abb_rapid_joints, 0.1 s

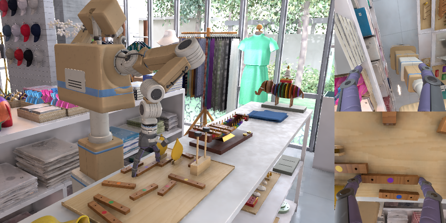R joints 149 74 70 127 49 -5 -119, -104 -489 21, -1 9 -100, -99 -15 0, 126, tips 0 -72 145, 0 72 146. L joints 129 35 -104 117 -84 32 -99, 332 239 255, 0 0 -100, 0 -100 0, 126, tips 0 75 146, 0 -74 147. Torso joints 565. Base. Camera -756 -1220 498, 70 67 -25, 69 -72 1
T_ROB_R: MoveAbsJ [148.9,73.6,70.0,127.3,49.2,-5.2,-118.5], vmax, fine, tool0;
T_ROB_R: g_MoveTo 126.1;
T_ROB_R: Set_thumb [0.0,-72.1,145.3];
T_ROB_R: Set_index [0.0,72.3,146.2];
T_ROB_L: MoveAbsJ [129.5,34.6,-103.9,117.1,-83.6,32.3,-99.5], vmax, fine, tool0;
T_ROB_L: g_MoveTo 126.1;
T_ROB_L: Set_thumb [0.0,74.6,146.0];
T_ROB_L: Set_index [0.0,-74.0,146.6];
Set_torso [565.5];
Set_base [0.0,0.0,0.0];

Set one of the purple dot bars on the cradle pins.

T_ROB_R: MoveAbsJ [148.9,73.7,70.1,127.2,49.2,-5.2,-118.5], vmax, fine, tool0;
T_ROB_R: g_MoveTo 110.2;
T_ROB_R: Set_thumb [0.0,-55.1,150.3];
T_ROB_R: Set_index [0.0,42.3,151.2];
